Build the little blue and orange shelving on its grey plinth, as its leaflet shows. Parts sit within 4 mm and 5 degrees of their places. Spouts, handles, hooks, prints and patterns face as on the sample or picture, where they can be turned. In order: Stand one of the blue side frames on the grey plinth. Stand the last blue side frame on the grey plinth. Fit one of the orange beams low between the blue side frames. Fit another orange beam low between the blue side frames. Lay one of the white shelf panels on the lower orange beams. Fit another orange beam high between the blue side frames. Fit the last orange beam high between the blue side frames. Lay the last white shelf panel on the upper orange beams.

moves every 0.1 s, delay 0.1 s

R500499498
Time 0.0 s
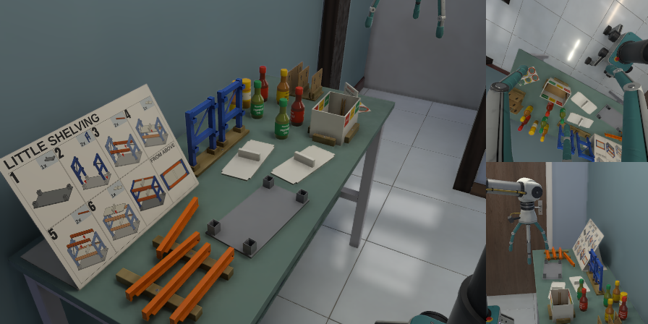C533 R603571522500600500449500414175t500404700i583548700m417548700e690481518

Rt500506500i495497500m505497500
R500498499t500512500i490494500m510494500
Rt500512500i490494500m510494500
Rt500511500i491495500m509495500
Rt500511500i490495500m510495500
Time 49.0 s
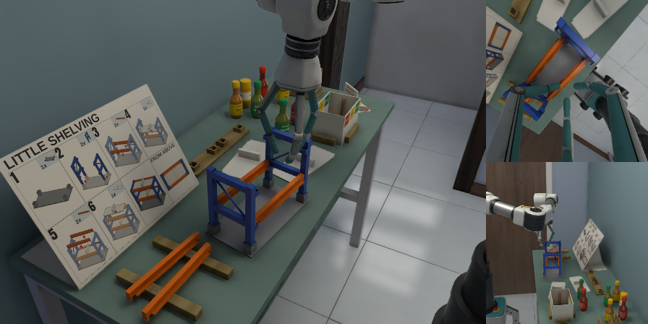C533 R524607436494600501594506465032t500478700i519511700m481511700e585539503

R530494539500476498500
R530503543500476498500
R528507544500476499500
R525509546500476499500
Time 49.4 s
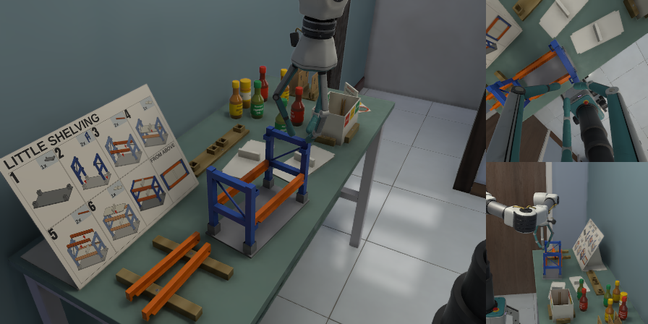C533 R533606449495600500599505489032t500478700i519511700m481511700e599537508

R521510548501476499500
R516510550501476499500
R512510551501475499500
R508510552501475499500e535493502
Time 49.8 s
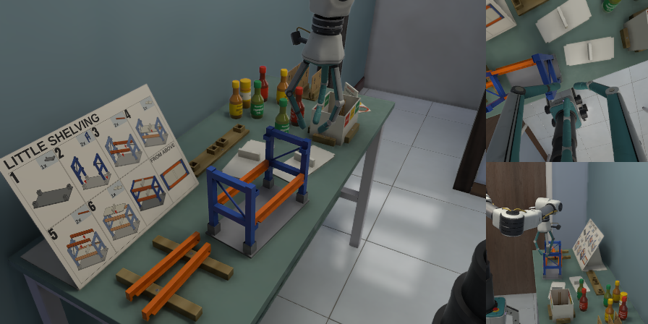C533 R540611467497600499598503521032t500478700i519511700m481511700e620536512

R505510552501475499500
R502514551501476499500
R502522548501476499500
R501535540501476499500
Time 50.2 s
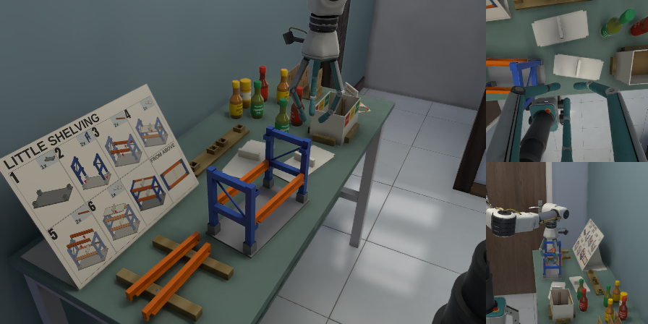C533 R542616485499600498588502548032t500478700i519511700m481511700e628534512

R501547532501477499500
R500556520502480499500
R500558510502484500500
R500550503501488500500
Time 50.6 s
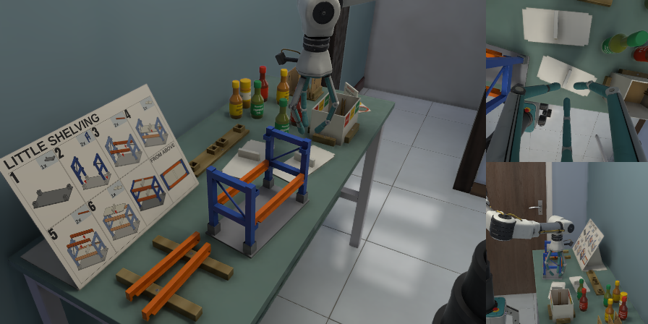C533 R542631494500600499575500566032t500478700i519511700m481511700e628538511

R500538499501491501500
R500522499
hold
hold
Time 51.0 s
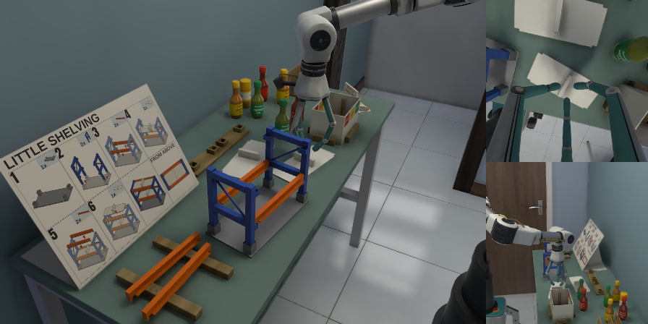C533 R542644494500600500568500573032t500478700i519511700m481511700e626543510

R501500499500500500500
hold
R500499499
R500502498
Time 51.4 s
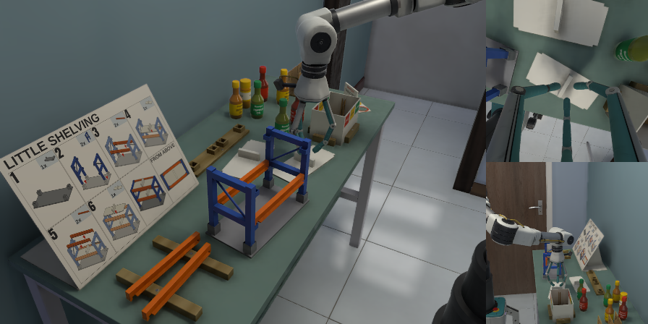C533 R542644494500600500568500573032t500478700i519511700m481511700e626544510

R500510498
R500517498t500505500i495497500m504498500
R500519498e494505499
R500516498t500505500i495497500m504498500
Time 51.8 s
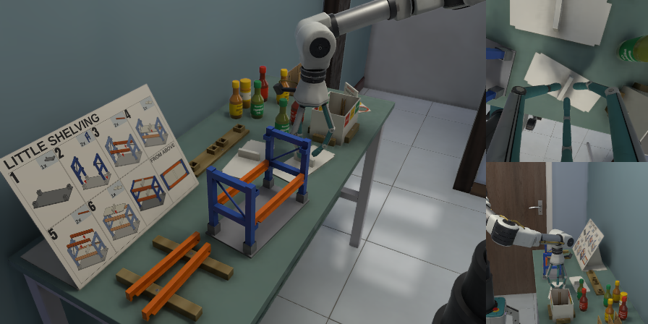C533 R542649494500600500568500573024t500482700i516509700m484509699e624545510

Rt500505500i495497500m504498500
Rt500505500i495497500m504498500
Rt500505500i495497500m504498500
Rt500500499i499499500m504498500
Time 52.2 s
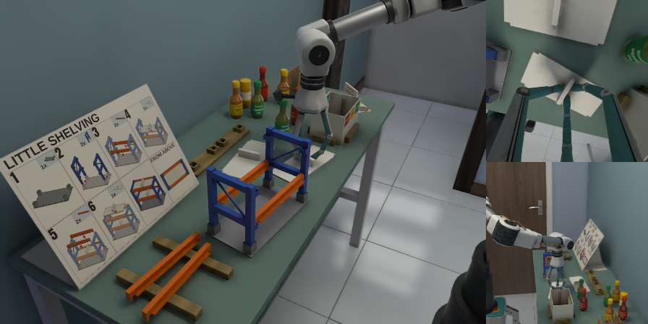C533 R542651494500600500568500573015t500486700i511507700m488507700e623545510

Rm504497500
Rt500504499i496497498m503498499
Rt500510498i489493496m508495496
Rt500515495i483490493m514491493
Rt500516495i484489493m515489493
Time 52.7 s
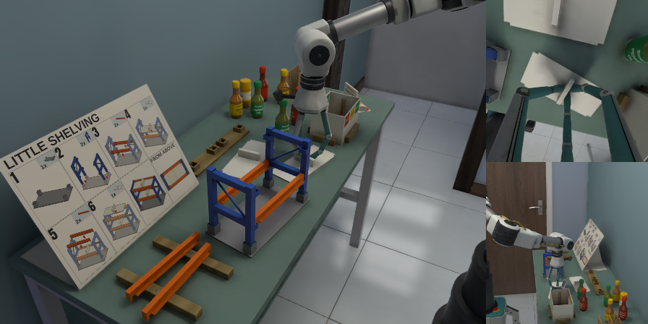C533 R542651494500600500568500573010t500487700i508506699m491506699e624545510

Rt500516495i489489494m511490495
Rt500515495i490488494m510489495
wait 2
R500489499
R500477499
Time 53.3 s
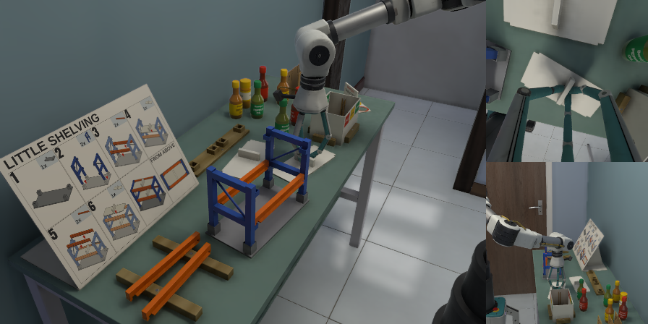C533 R542651494500600500568500573006t500488699i505506698m494506698e624546510

R500460499501499500500i491487494m509488495
R500447498
R500437498501499499500
R500432498501499499500
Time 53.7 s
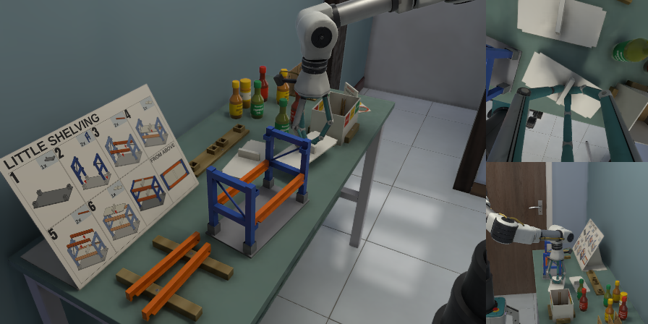C533 R542638494500600500568500574005t500487699i505505698m494505698e626542511

R499430496
R497431492501498499500t500516494i492487495m508489495
R491436482501498498500
R484444471501497498500e473485501
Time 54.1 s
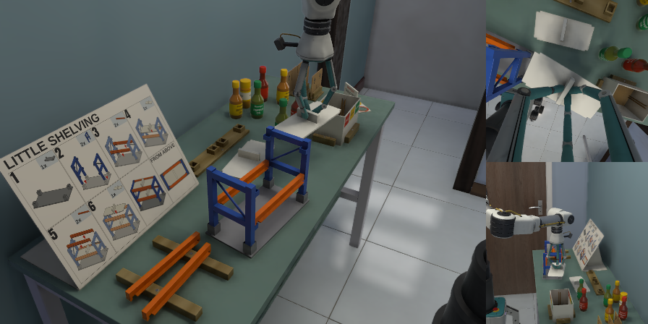C533 R541615493500600502567499575005t500487699i505505698m494505698e628535512

R476457458501497498500e461488500
R471470448502497498500i493487495m507489496e449492497
R468481442e444497494
R467487440502498498500e439499490
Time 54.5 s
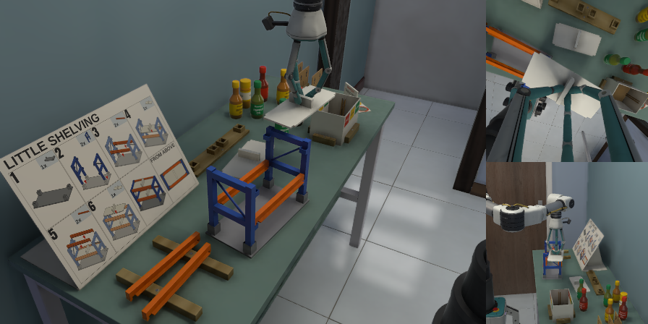C533 R533602479502600503564496577005t500487699i505505698m494505698e616531512

R466489439501498499500e439500486
R467490439501497499500t500517493i494487495m506489496e437499481
R466490439501497499500
R467491440502497499500
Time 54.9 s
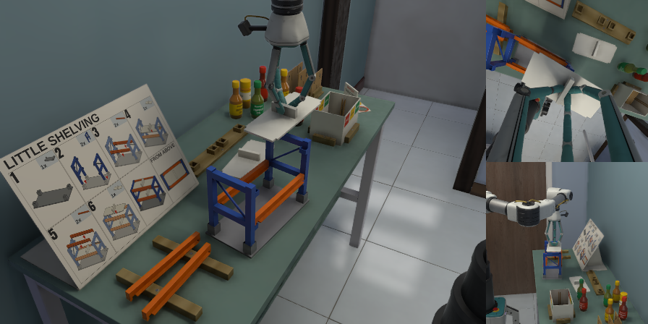C533 R520598457504600505561493579005t500487699i505505698m494505698e588530506

R470496446i495487496
R476503454501498499500
R484512469
R491517482501498500500t500515495i486491493m512492494
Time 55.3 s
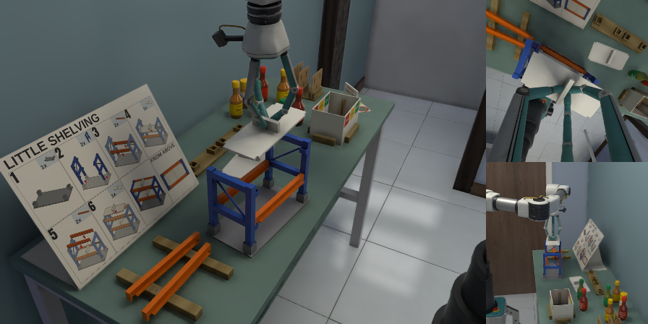C533 R512598442506600507559491580006t500487699i505505698m494505698e574530499

R497514492
hold
Rt500515495i488489494m511491495
hold
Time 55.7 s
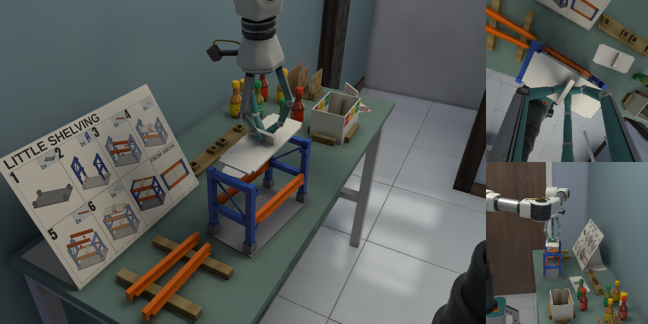C533 R510603439506600508558491581005t500487699i504505698m495505698e570532496

R500499499
hold
R500502499
R500508499499500500500
R501514499
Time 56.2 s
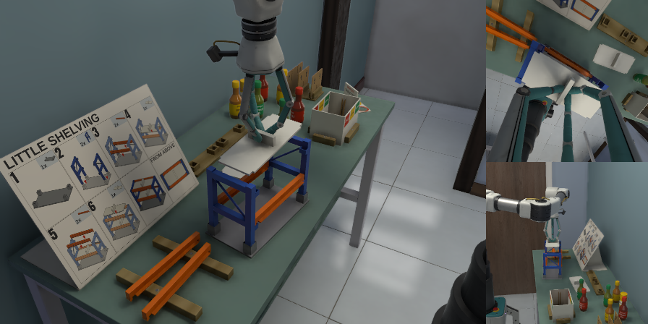C533 R510603440505600508558491581005t500487699i504505698m495505698e570533496

R500517499
R500518498
R499518497i489488494m511490494
R499519497499500500500
